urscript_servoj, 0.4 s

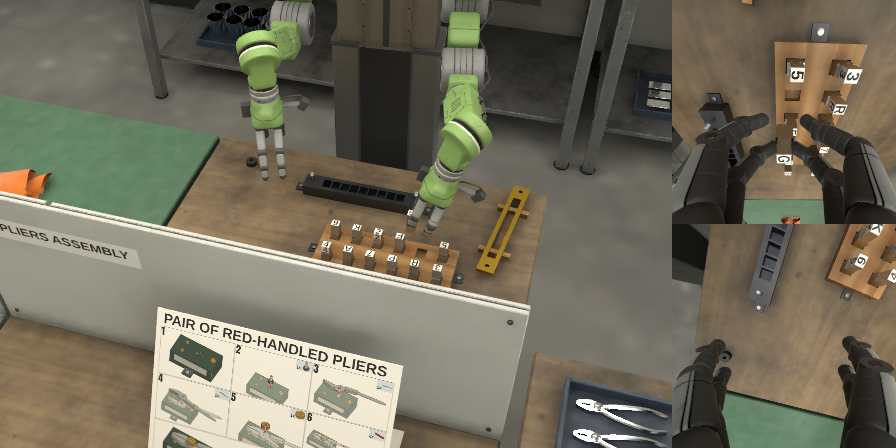R joints -3 -58 89 87 116 157 100, 348 -174 157, 2 5 -100, 96 28 4, 126, tips 18 -74 147, 18 74 147, -18 74 147, -18 -74 147. L joints 7 -29 78 60 141 145 -63, 443 171 108, -2 -29 -96, 100 -8 1, 34, tips 18 25 146, 18 -25 146, -18 -13 148, -18 15 148. Torso joints 748. Base. Camera 1652 297 1330, -68 -17 -71, -22 97 -3
servoj([-0.0442, -1.0197, 1.5553, 1.5153, 2.0168, 2.7315, 1.7456]) # right
rq_move(0) # right
set_thumb([0.018, -0.074, 0.147]) # right
set_index([0.018, 0.074, 0.147]) # right
set_middle([-0.018, 0.074, 0.147]) # right
set_ring([-0.018, -0.074, 0.147]) # right
servoj([0.1256, -0.5142, 1.3669, 1.0506, 2.4523, 2.5223, -1.1006]) # left
rq_move(186) # left
set_thumb([0.018, 0.025, 0.146]) # left
set_index([0.018, -0.025, 0.146]) # left
set_middle([-0.018, -0.013, 0.148]) # left
set_ring([-0.018, 0.015, 0.148]) # left
set_torso([0.748])
set_base([0.000, 0.000, 0.0000])

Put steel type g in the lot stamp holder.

servoj([-0.0442, -1.0172, 1.5544, 1.5136, 2.0173, 2.7311, 1.7460]) # right
servoj([-0.1192, -0.7187, 1.3437, 1.3439, 2.4655, 2.5187, -0.8408]) # left
set_index([0.018, -0.025, 0.147]) # left
set_middle([-0.018, 0.003, 0.141]) # left
set_ring([-0.018, -0.003, 0.140]) # left
set_base([0.000, 0.000, -0.0001])
